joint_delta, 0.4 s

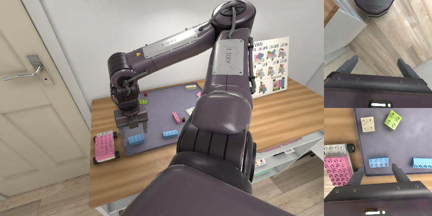R joints -15 114 8 128 -69 13 -1, 355 -353 65, 0 1 -100, -69 -72 -1, 76. L joints 121 21 -115 93 -76 28 159, 503 89 140, 0 0 -100, 0 100 0, 110. Torso joints 629. Base. Head -63 43. Camera 92 -77 545, 33 -65 -69, -89 -45 0

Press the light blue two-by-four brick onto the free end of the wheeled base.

R503492481504506480491500 L499500500501501498501500 T502 B500500500
